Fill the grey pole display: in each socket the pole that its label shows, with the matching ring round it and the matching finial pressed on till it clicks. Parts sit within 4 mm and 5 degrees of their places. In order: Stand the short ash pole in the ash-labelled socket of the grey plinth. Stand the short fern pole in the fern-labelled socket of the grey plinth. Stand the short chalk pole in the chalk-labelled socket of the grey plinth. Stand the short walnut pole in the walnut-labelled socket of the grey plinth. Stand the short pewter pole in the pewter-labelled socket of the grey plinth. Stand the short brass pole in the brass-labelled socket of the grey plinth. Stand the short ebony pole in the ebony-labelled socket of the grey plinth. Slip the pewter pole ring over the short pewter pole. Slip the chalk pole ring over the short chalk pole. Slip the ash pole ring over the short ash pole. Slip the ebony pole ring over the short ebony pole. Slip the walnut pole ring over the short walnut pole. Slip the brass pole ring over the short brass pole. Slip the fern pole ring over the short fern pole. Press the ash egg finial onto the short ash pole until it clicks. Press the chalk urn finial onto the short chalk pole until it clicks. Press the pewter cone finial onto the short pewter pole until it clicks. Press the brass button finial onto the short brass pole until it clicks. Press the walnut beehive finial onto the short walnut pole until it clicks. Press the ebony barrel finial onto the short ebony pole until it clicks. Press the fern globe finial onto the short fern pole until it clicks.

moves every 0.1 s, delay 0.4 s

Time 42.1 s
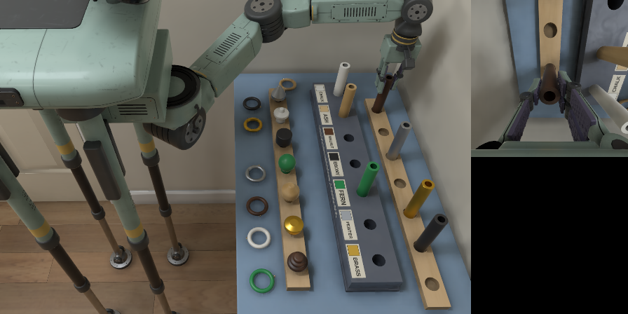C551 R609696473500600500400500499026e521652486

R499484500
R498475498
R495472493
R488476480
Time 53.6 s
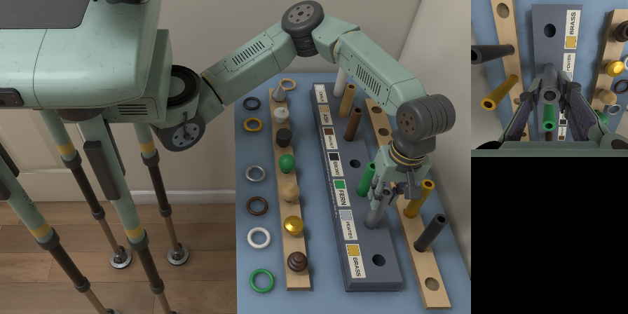C551 R580687372500600500400500499026e542637453

R500506500
R500506500
R500506500
R500505500
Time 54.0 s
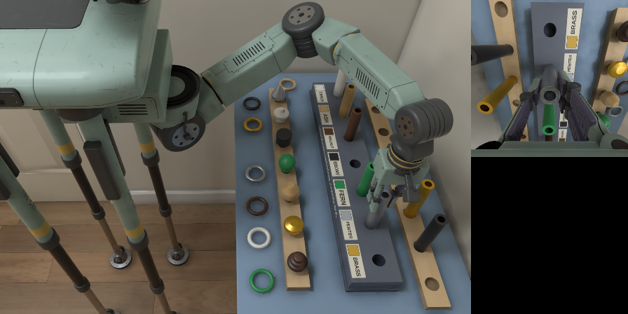C551 R580690372500600500400500499026e542638453

R500505500
R500505500
R500505500
R500503500
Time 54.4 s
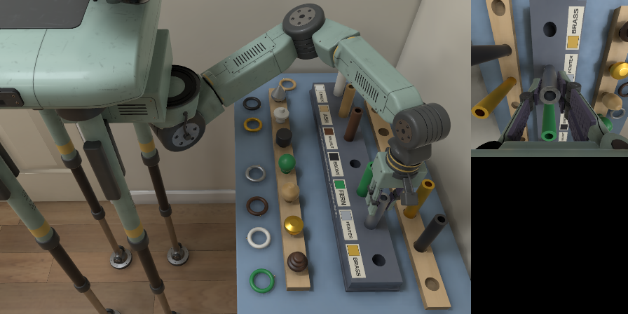C551 R580692372500600500400500499026e542640453

hold
hold
R500502500500500500519
R500501500
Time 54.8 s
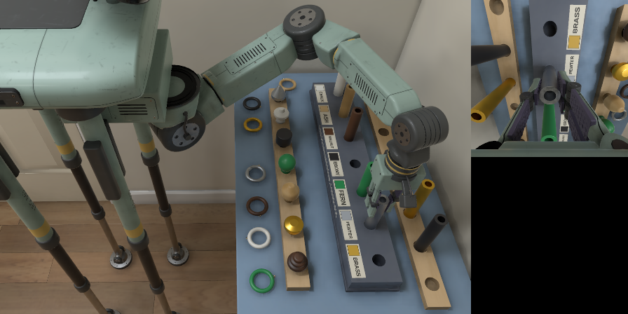C551 R580694372500600500400500499026e542641453

hold
hold
R500499500
hold
hold
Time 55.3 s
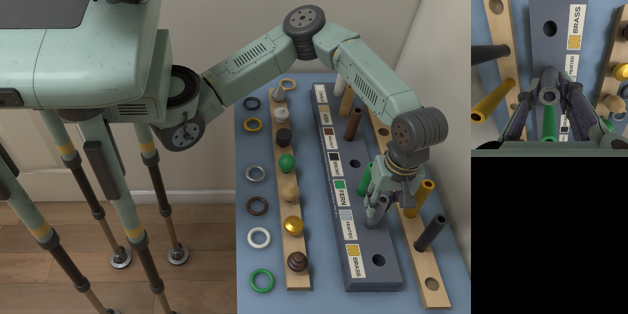C551 R580694372500600500400500499033e543641454

hold
R500493500
R500485501
R501471501
R504461502
R508456503
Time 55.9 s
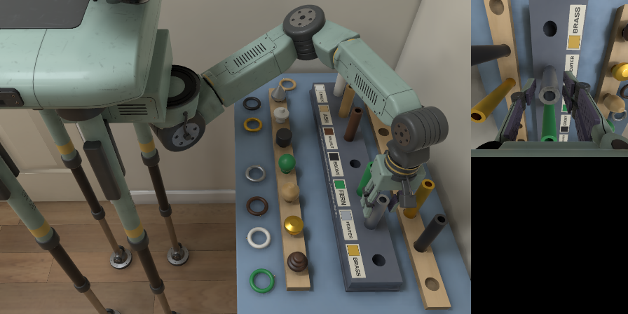C551 R580694372500600500400500499045e542641454

R512462506
R520480510
R528499513
R536513515
